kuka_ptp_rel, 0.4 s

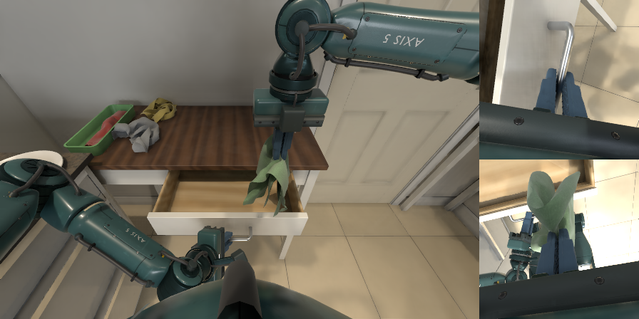R joints 110 29 -90 105 -70 95 -104, 400 -79 1044, -1 -1 -100, 0 -100 1, 2. L joints 74 27 -127 129 -4 -75 35, 356 33 771, 68 -33 -66, -70 0 -72, 10. Torso joints 350. Base. Head 0 42. Camera 113 0 1284, 74 0 -67, 0 -100 0

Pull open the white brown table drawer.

R: GRIP(3.2)
L: PTP_REL {A1 -1.17, A2 -0.28, A3 -0.29, A4 1.23, A5 -1.04, A6 -2.11, A7 0.06}
L: GRIP(0.0)
